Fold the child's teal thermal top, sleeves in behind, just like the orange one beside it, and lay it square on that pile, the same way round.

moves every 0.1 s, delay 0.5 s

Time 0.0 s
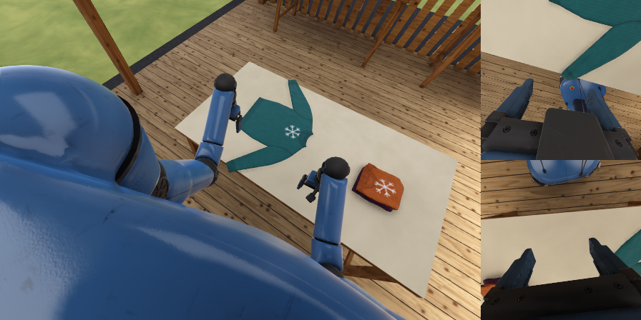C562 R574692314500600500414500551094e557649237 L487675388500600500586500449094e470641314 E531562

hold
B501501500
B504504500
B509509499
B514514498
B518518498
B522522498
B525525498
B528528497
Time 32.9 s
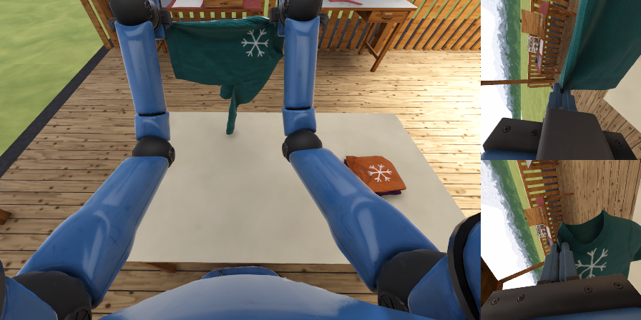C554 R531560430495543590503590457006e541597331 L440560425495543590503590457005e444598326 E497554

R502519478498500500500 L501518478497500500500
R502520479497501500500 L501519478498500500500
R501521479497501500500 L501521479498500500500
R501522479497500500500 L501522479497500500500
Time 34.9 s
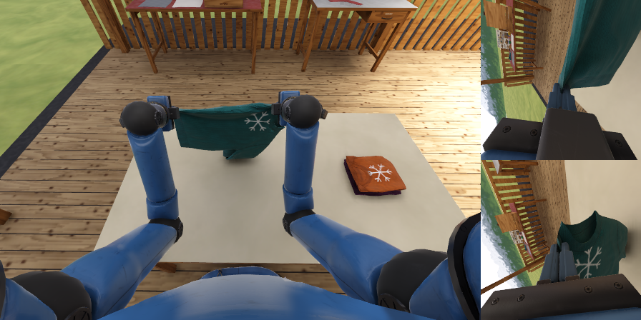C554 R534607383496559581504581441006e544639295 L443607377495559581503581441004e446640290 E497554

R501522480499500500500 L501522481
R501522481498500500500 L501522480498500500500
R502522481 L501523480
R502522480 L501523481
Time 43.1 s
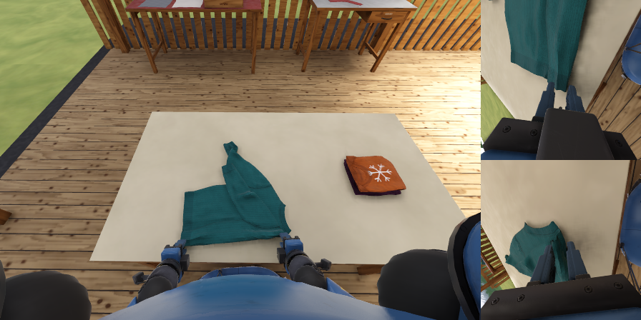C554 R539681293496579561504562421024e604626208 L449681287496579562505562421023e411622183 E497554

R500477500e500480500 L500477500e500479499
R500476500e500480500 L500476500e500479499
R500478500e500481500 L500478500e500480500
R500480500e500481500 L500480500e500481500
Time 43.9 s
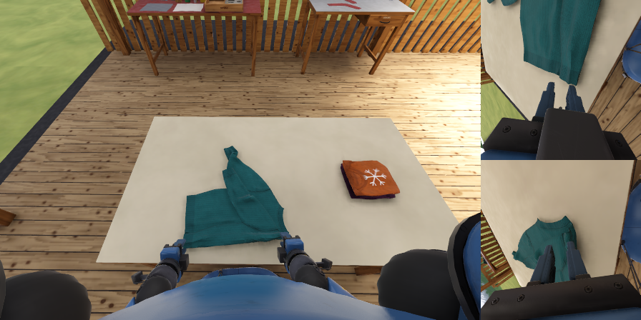C554 R539679293496579561504562421024e604627208 L449679287496579562505562421023e412622182 E497554

R499481500e500481501 L500481500e501480500
R500480500e499481500 L500480500e500480500
R500480500e499481500 L500480500e500480500
R500481500e499481500 L500481500e500480500
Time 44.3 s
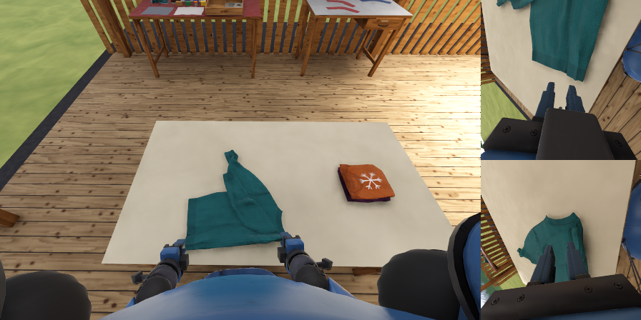C554 R539679293496579561504561421024e604627208 L449680287496579561505562421023e412623183 E497554

R500482500e499481500 L500482500e500480500
R500484500e499481500 L500484500e500481501
R500490500e499485501 L500490500e500485501
R500496500 L500496500
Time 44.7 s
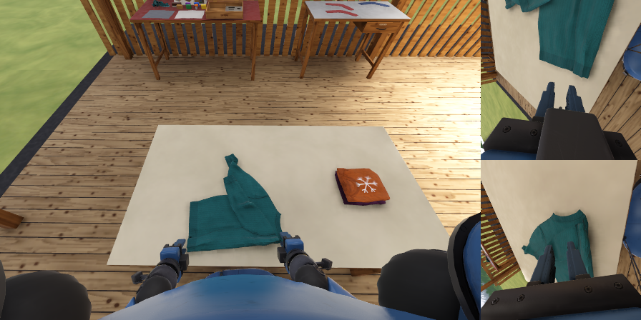C554 R539679293496579561504562421024e604627208 L449679287496579562505562421023e412623182 E497554

hold
hold
hold
L501499501500500500503
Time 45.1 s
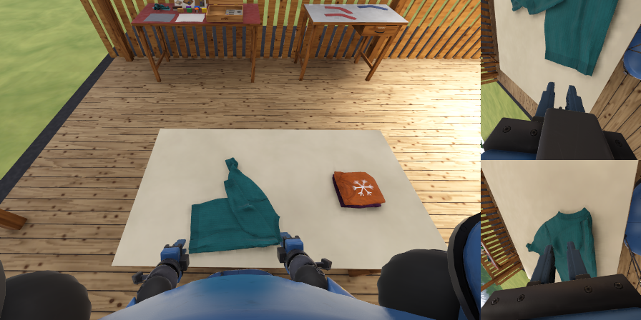C554 R539680293496579561504562421024e604627208 L449681287496579561505562421023e412622183 E497554

R501500504498500499500 L503500506498500500500
R503500509496500499504 L505500513497500500505
R504500514496500500500 L507501520496500500500
R505501518495500500507 L509502525494500499508
R507502521493500499500 L511503530492500499500
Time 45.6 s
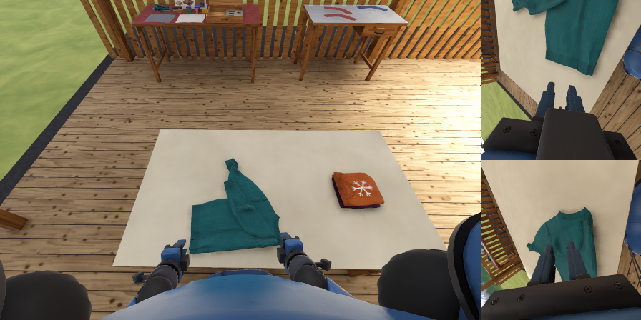C554 R539681293496579561504562421024e604626208 L449681287496579561505562421023e412622183 E497554

R507503524492499499503 L513504534491500500504
R507504526492499500500 L514505536491500500500
R508504526492500500504 L515506536491500499503
R508503524492500499500 L515506534491500499500
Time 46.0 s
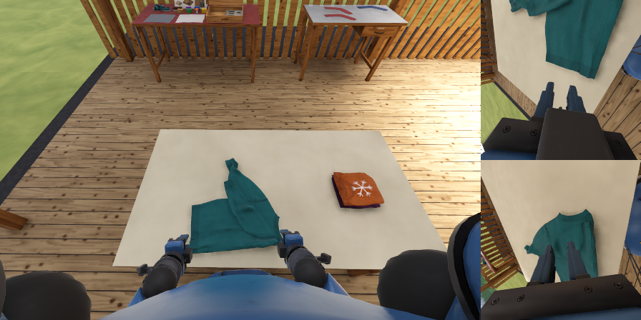C554 R540681297496581558504558419024e589629199 L451682293496581558505558419028e420629186 E497554

R508503523492500499503 L514506533492500500504
R508504523492500499500 L514506532492500500500
R507505523492500499503 L514507532492500499500
R507505524492500499500 L513508532492500499500
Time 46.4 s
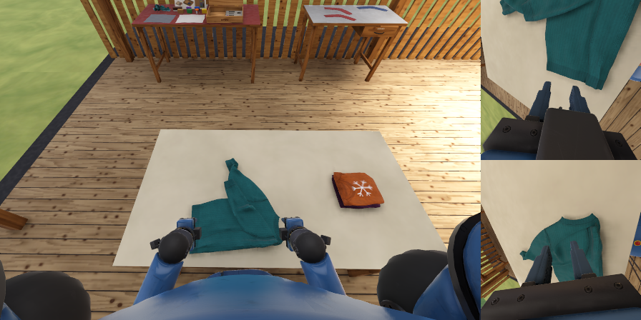C554 R544683307497587548505549413034e566639202 L456683307497588548505548412035e433644204 E497554

R507504524492500499500 L513508532492500499500
R507505523492500499500 L514509532492499499500
R507506523493500500500 L514511531493499500500
R507506523493500500500 L514513531494498500500
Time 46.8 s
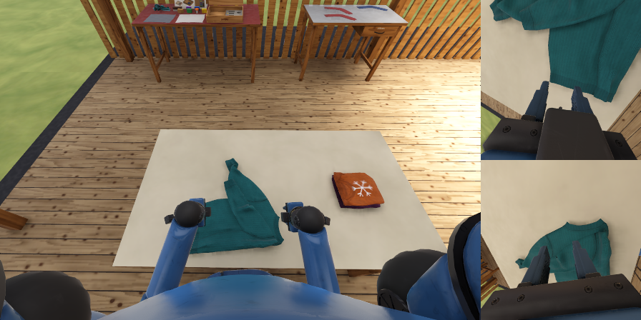C554 R547685318498593537506537407041e557648219 L463687322497593536506536407042e441652227 E497554

R507506523493500499500 L514514530494498499500
R507507523493500499500 L514516530494499499500
R507508523493500500500 L514518530494499499500
R507509523493500500500 L514519529494498499500
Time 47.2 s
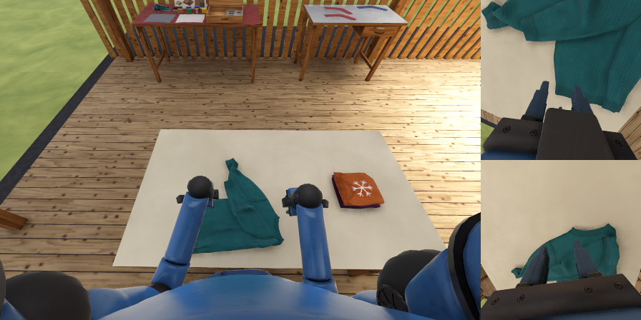C554 R550687328499597525506525403044e554652237 L469691336499597523507523403042e448653248 E497554

R506510522494500499500 L513520529494498499500
R505509519494500499500 L512518525495499499500
R505507516495500500500 L510515520496499500500
R504505512497500500500 L507512514497499500500
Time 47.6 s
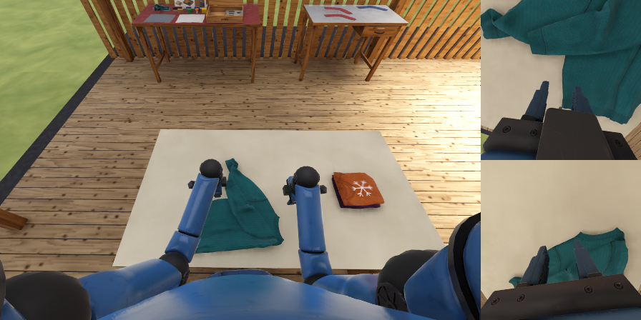C554 R553690339499599514507514401044e553653253 L475697350499599513509513401042e453649267 E497554

R502503508498500499500 L505508510498499499500
R501501503
L501500501500500500500
hold
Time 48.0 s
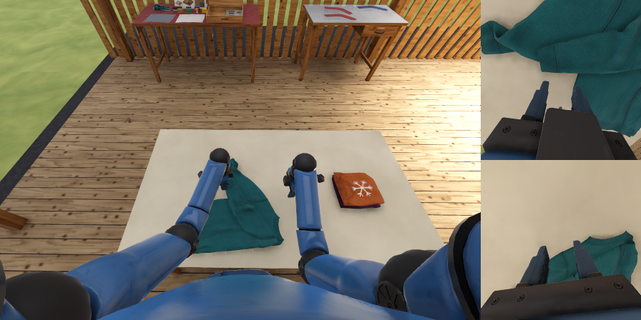C554 R556695348500600504507504400044e554651267 L481706363500600504511504401042e458642284 E497554

hold
hold
hold
L500502498500499500500
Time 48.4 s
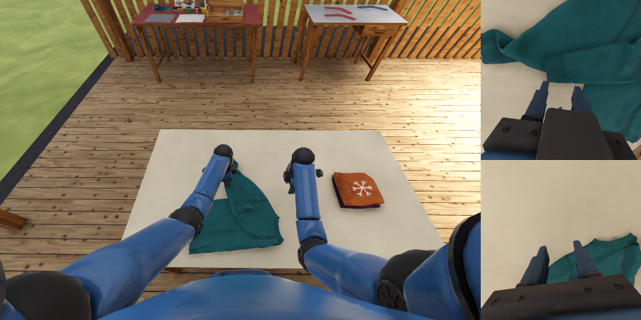C554 R557696352501600500507500400044e554649273 L483710368500600500513500401042e461636292 E497554

L500505495500497500500
L500508493500496500500
L500511492500495500500
L500514492500494500500
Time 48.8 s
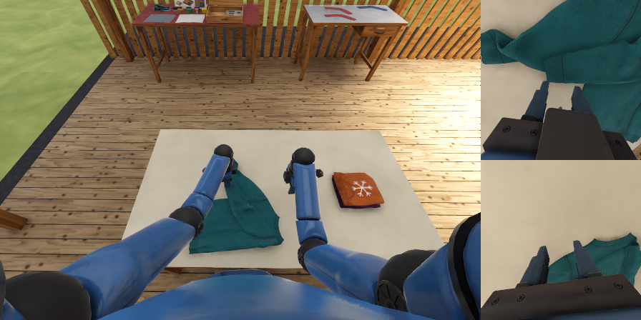C554 R557696352501600500507500400044e554649273 L483710368500600500513500401042e461636293 E497554

L500516493500493500500
L500517495500493500500
L500517497500493500500
L500516499
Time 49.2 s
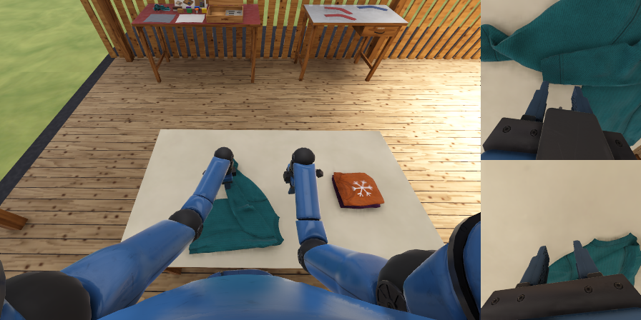C554 R557696352501600500507500400044e554649273 L483713366500600500517500402042e461637291 E497554

L500514500
L500510500500500500500
L500507499
L500503500
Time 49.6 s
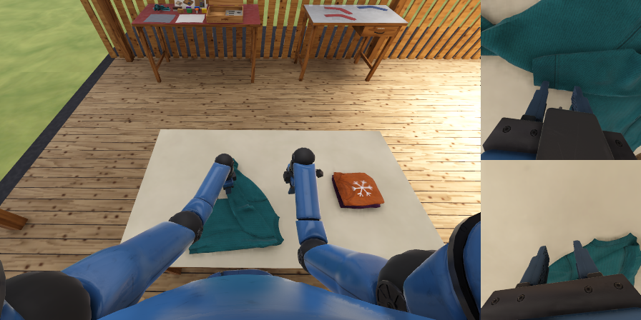C554 R557696352501600500507500400044e554649273 L483720363500600500528500404042e461638290 E497554

L500503499
hold
hold
L500503499500500500496
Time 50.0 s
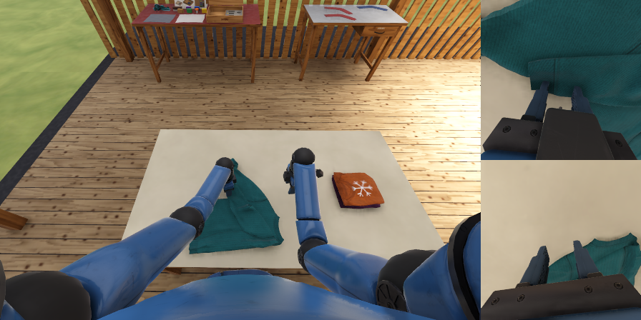C554 R557696352501600500507500400044e554649273 L483726363500600500530500405042e462636293 E497554

hold
hold
hold
R500500501 L500503500499500500494
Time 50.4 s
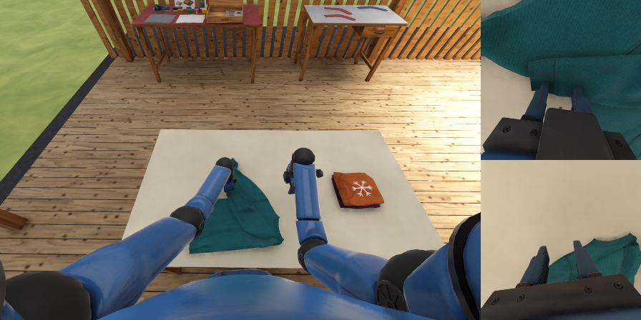C554 R557696353501600500507500400044e554649274 L484726364500600500530500405042e462636294 E497554

hold
hold
L499503499
L499503499500500500495
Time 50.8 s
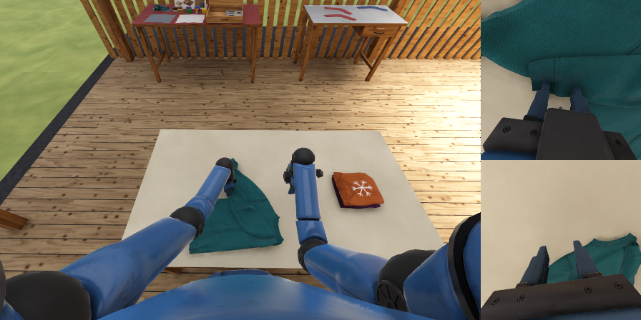C554 R557696353501600500507500400044e554649274 L484726364500600500530500405039e462636293 E497554

hold
hold
hold
L499503499500500500494
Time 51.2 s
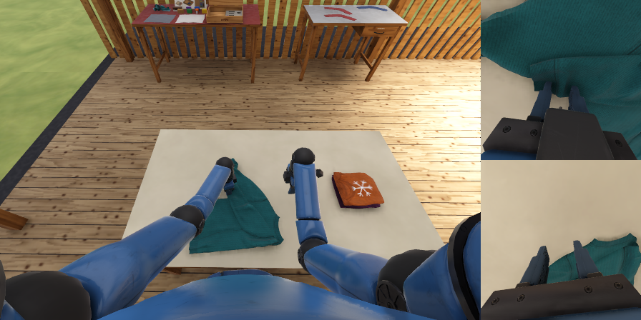C554 R557696353501600500507500400044e554649274 L484726364500600500530500405033e462635294 E497554

hold
hold
hold
L499503499499500501495
hold
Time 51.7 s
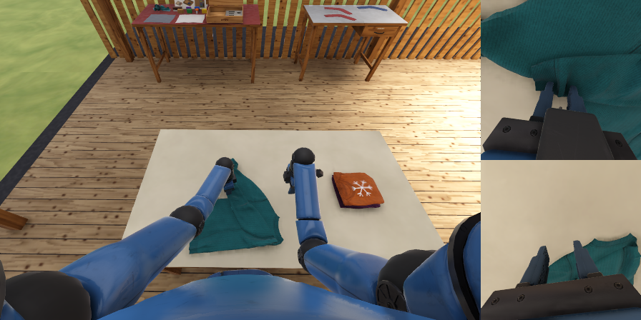C554 R557696353501600500507500400044e554649274 L484726364500600500530500405022e462636294 E497554

L500503499500501500497
hold
L499503498500500500496
hold
hold
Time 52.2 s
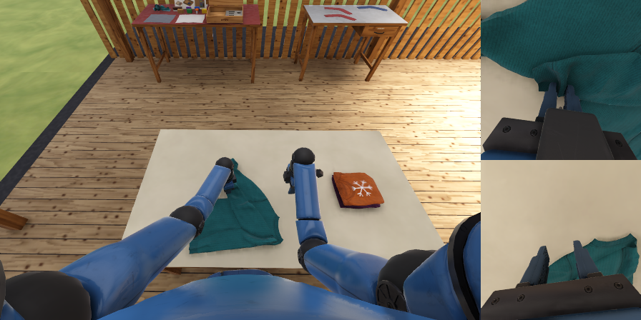C554 R557696353501600500507500400044e554649274 L484726364500600500530500405017e462636294 E497554

hold
L499503499499500500497
L499503499499500500504
hold
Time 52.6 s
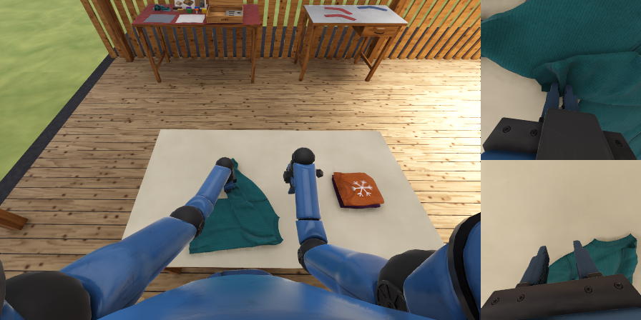C554 R557696353501600500507500400044e554649274 L484726364500600500530500405011e462636293 E497554

hold
L500503498500500500490
hold
hold
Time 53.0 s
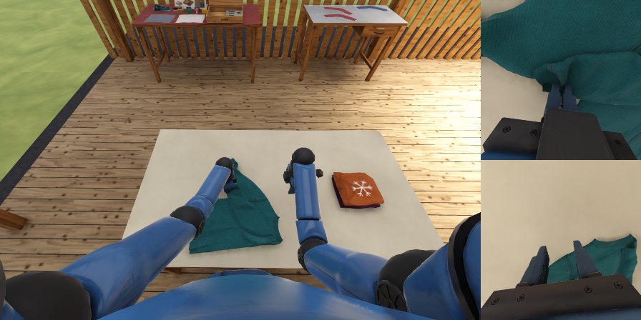C554 R557696353501600500507500400044e554649274 L484726364500600500530500405007e462636294 E497554

hold
hold
hold
hold
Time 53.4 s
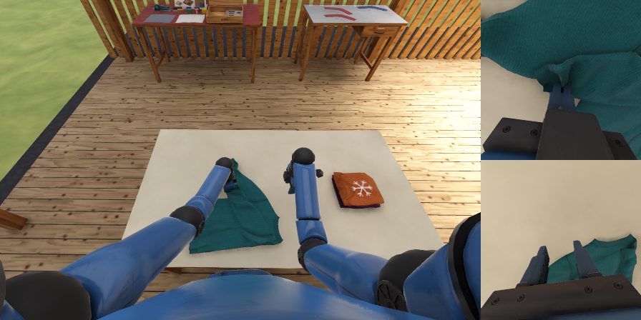C554 R557696353501600500507500400044e554649274 L484726364500600500530500405003e462636293 E497554

L499502499
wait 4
L499495497499502501500
L499487494499503501500
L499478493500504500500
L499472491500505500500
L498471488500507500500
L498472486500509499500
L498474485500511498500
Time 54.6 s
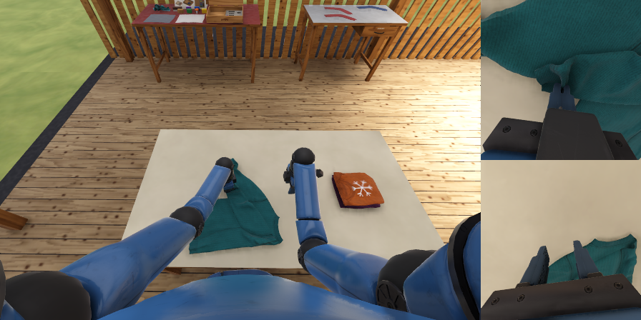C554 R557696353501600500507500400044e554649273 L483725363500600500529500404003e461636292 E497554

L498476484500512498500
L498478483500513498500
L497480483500513498500
L497483483501513498500
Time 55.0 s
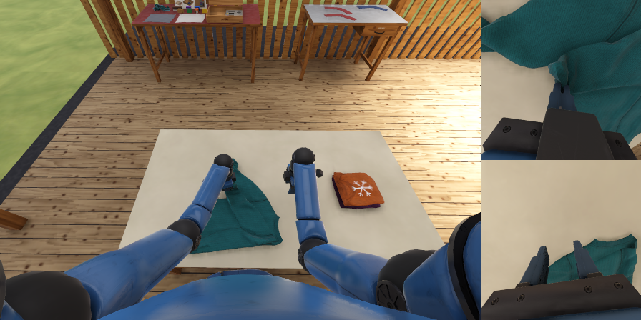C554 R557696353501600500507500400044e554649273 L483714359500600500521500402003e459642284 E497554

L498486482501513497500
L498490482500513497500
L497493484501512497500
L497494485502512497500
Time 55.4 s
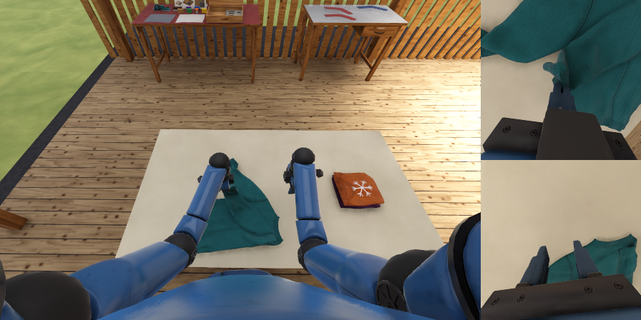C554 R557696353501600500507500400044e554649273 L482703352503600500504500400003e456646275 E497554

L497495484502512497500
L498495484501512496500
L498495485501512496500
L497496486502513497500
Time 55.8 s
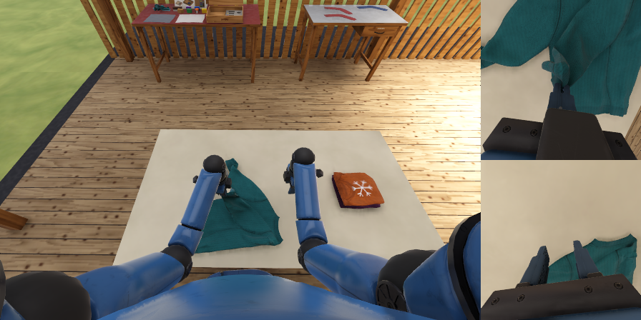C554 R557696353501600500507500400044e554649274 L481696344507600501484502401003e454649268 E497554

L497498486502512497500
L497498487502510497500
L498499489501509497500
L498499492501507498500
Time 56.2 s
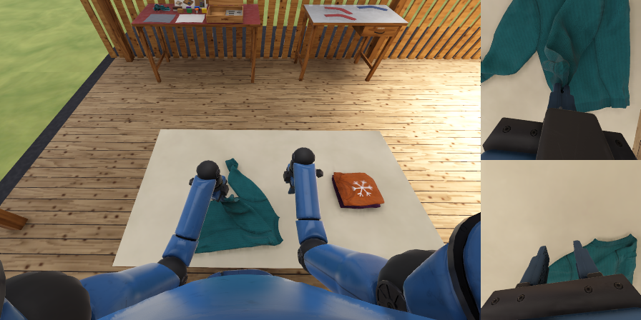C554 R557696353501600500507500400044e554649273 L480694337513599502466506406003e451651261 E497554

L499500495501505498500
L500500498
hold
hold
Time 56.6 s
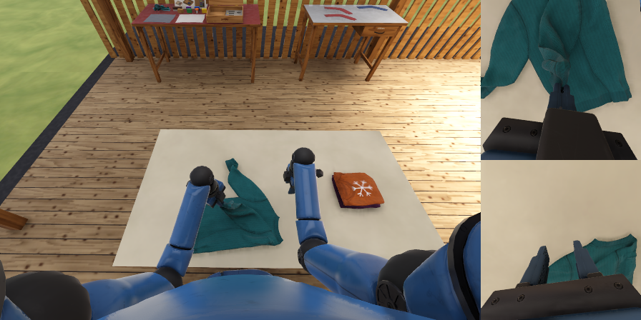C554 R557696353501600500507500400044e554649273 L478693331518598502451511414003e449652254 E497554

hold
hold
L499500497500501499500
L498501494501503498500
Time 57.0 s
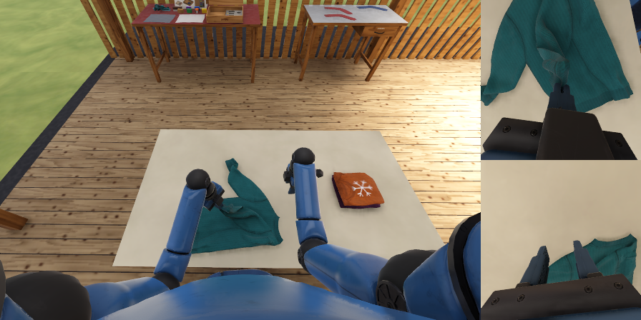C554 R557696353501600500507500400044e554649273 L478693329521598502444513418003e448652252 E497554

L497502491502505497500
L497503489503506496500
L495505488503506495500
L494507487503507495500
L493509488503508495500
L493511488503508495500
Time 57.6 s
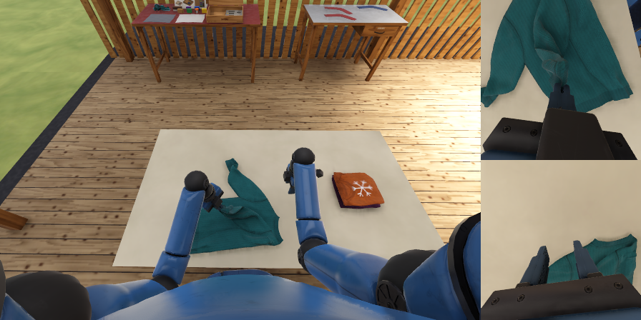C554 R557696352501600500507500400044e554649273 L477693327523597502442515420003e447653250 E497554

L493512489503507495500
L492512490503507495500
L491513491503508495500
L491514492503507494500
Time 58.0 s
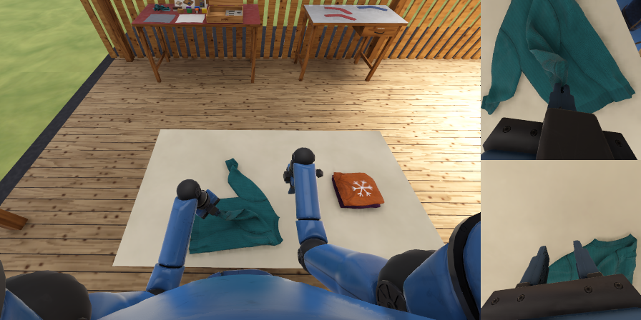C554 R557696353501600500507500400044e554649274 L475696322530595504436523427003e446653243 E497554

L490516492503505493500
L489517493503504493500
L489520493503503493500
L488522494503503493500
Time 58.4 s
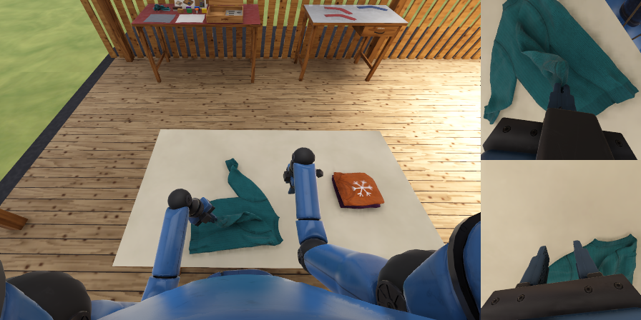C554 R557696353501600500507500400044e554649273 L472701317538592504430532436003e445653236 E497554

L489521495502503493500
L491518497502502495500
L493513498501502496500
L495509498501501497500
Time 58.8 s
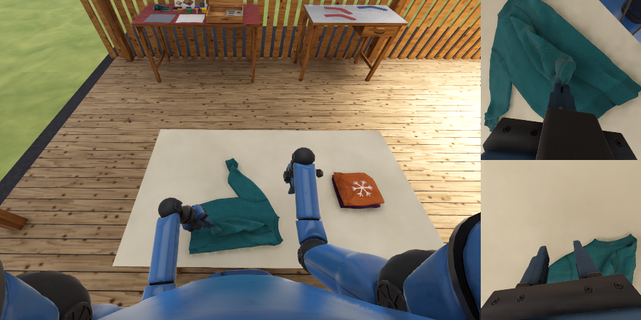C554 R557696353501600500507500400044e554649273 L467709314548587505429542443003e447652232 E497554

L497505499
hold
hold
hold
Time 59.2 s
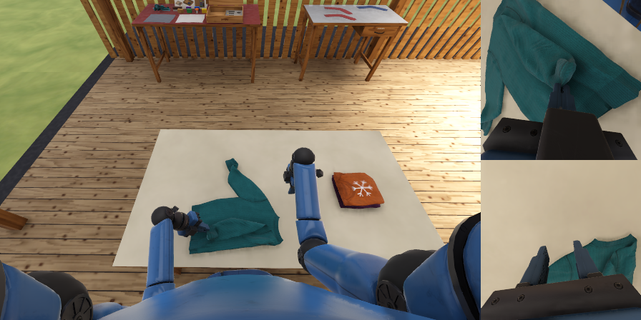C554 R557696353501600500507500400044e554649273 L463718312557582505432551447003e448652232 E497554

L500499500500500500517
hold
L500500500
hold
hold
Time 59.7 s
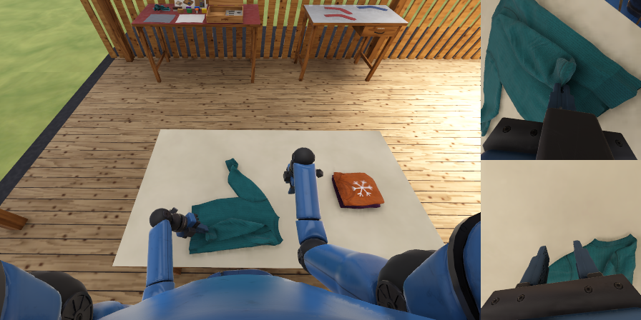C554 R557696353501600500507500400044e554649273 L462719312558581506433552448003e448653234 E497554

hold
hold
hold
R497501500500501500500 L495493499
R495502501500502500500 L490486499500500500505
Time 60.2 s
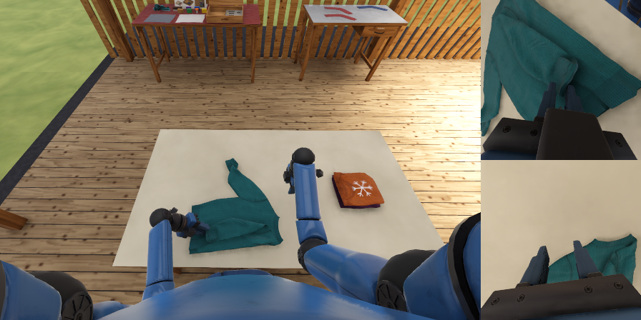C554 R557696353501600500507500400044e554649273 L462719312558581506433552448020e448653234 E497554

R492503502500502500500 L489485499499499501500
R489504502500502501500 L489486500497496503507
R487505503500503501500 L491488502496493505500
R486505503500504500500 L492491505494490506500
R485506503500503500500 L492493507494489506500
R485506503500503500503 L493493509494489506504
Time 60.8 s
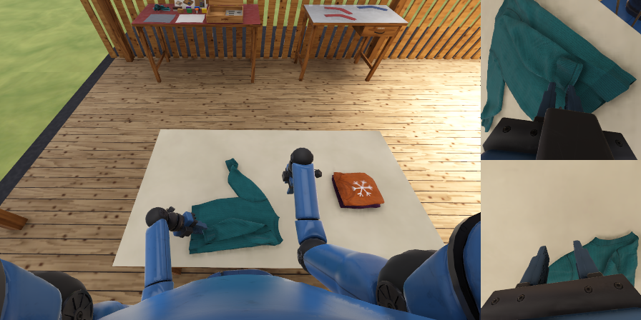C554 R556697353501600500505500400044e554649274 L459715311558581506433552447020e449652233 E497554

R486505503500503500500 L493494512494489506500
R486505503500503500500 L494495513494489506500
R485506503500504500500 L495496513494489507500
R485506503500504500500 L495497513494489507505
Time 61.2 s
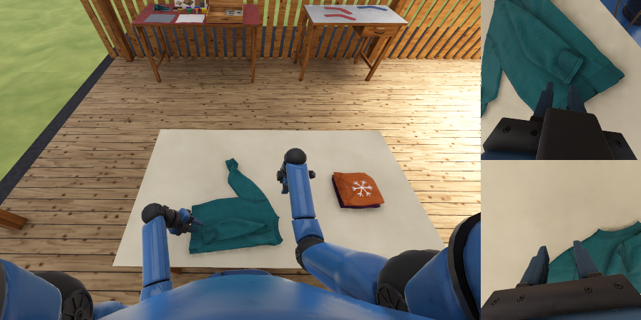C554 R550699354500600500500500400044e553649275 L455711313551586506436543436027e449652233 E497554

R486505503500503501500 L495498512494489506500
R486505503500503501500 L496499511494489506500
R486506503500504500500 L497500511495489507500
R485505503500503500500 L497501511496489507500
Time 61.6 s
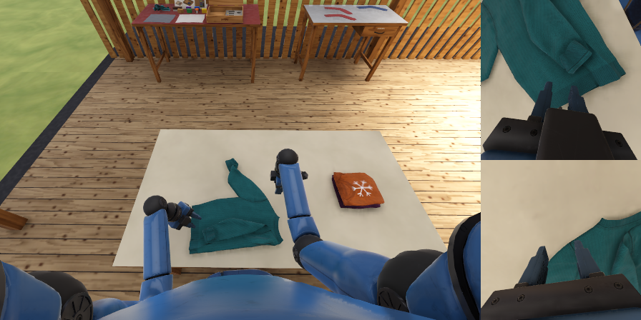C554 R543702355500600500495500400047e551649276 L452708318541591506445530422031e447653236 E497554

R486505503500503500500 L497501510497488506500
R486506503500503500500 L497502510498488506500
R485506503500503500500 L497503511498488506500
R485505503500504501503 L497503510497488507500
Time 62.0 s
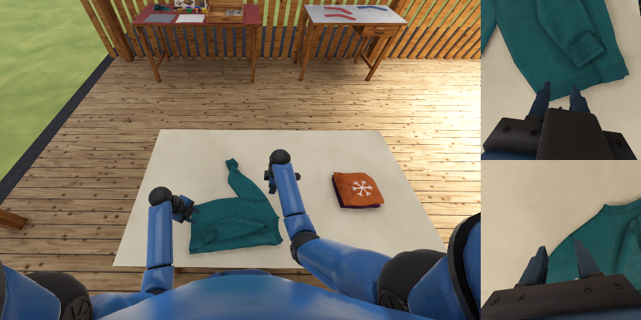C554 R538705357500600499490499400047e549648278 L450708323533594504456519412036e446653242 E497554

R486505503500504501500 L497504510497488507500
R486506503500503500500 L498505510498488506500
R485505503501503500500 L497505510498488506500
R486505503501503500500 L497506510498488507500
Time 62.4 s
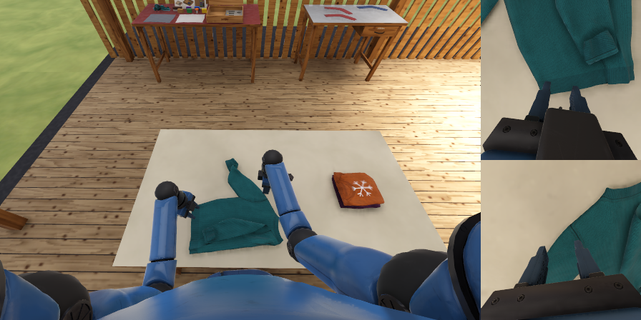C554 R530708358500600499485499401047e547647280 L448709328521598504473510404036e445653246 E497554

R488505502500503500500 L498506508498489506500
R490504502500503500500 L498505507498492504500
R493502502 L498504505499494503500
R495501501500501501500 L499503503499495503500
